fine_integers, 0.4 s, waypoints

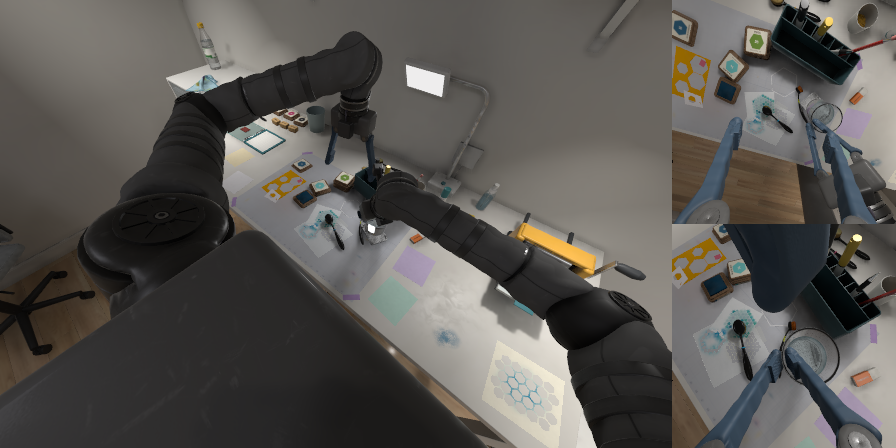R 459 281 116, 29 41 -86, 87 -50 6, 4. L 469 372 248, 0 0 -100, 21 -98 0, 124. Camera 74 51 658, 43 41 -80, 69 -72 0
45883,28061,11592,-24505,-14456,-7042,408,46935,37176,24757,31238,3290,10,12400

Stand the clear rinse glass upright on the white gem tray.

45810,28005,10019,-24518,-14478,-7089,0,46926,37170,24759,31237,3290,10,12400
